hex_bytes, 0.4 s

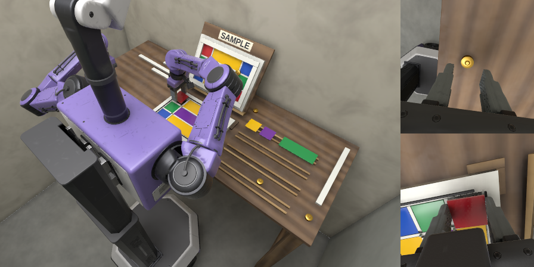R -97 774 843, -3 99 10, 63 -6 77, 54. L -433 754 910, 0 100 0, 63 0 77, 41. Base. Camera 819, 0 79 62, 100 0 0

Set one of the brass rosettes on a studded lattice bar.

7F480485B82A7F980387D7FD7F991E800800800977800800800
